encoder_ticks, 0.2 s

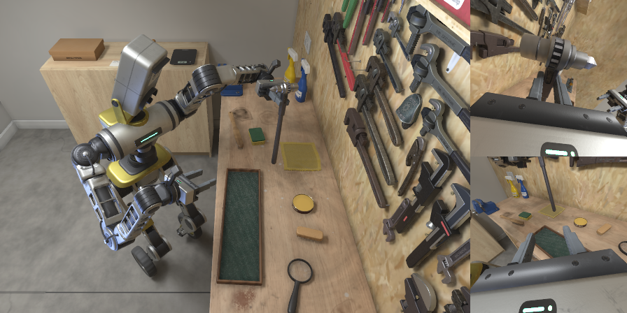R joints 55 12 -16 104 -91 88 -28, 437 7 1141, 3 95 -30, 99 0 10, 56. L joints 139 -9 102 117 124 115 76, 434 388 1244, 92 -40 -1, -39 -90 18, 20. Torso joints 362. Camera 947 -368 1878, -49 49 -71, 71 71 0
2669,2182,1870,3233,1017,3046,1725,56,3635,1948,3212,3380,3459,3356,2917,20,362

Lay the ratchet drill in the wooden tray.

2730,2099,1822,3123,1035,3054,1699,56,3733,2019,3327,3385,3337,3363,2788,0,363
